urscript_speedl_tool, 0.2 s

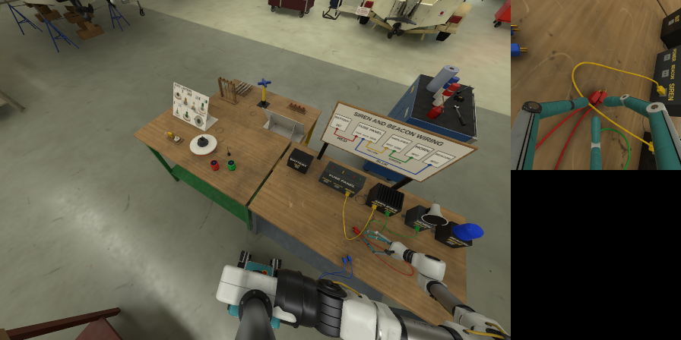R 643 1051 209, -32 76 56, 57 -32 76, 28, tips 0 -20 199, 18 10 199, -18 10 199. Base. Camera 1124, -1 84 54, 100 1 0

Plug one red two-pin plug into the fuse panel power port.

speedl(in_tool([0.009, 0.016, 0.063, 0.00, 0.00, 0.00]), a=5)
rq_move(222)
set_thumb([0.000, 0.016, -0.003])
set_index([-0.011, -0.006, 0.001])
set_middle([0.019, -0.008, -0.002])
set_base([0.000, 0.000, 0.00])
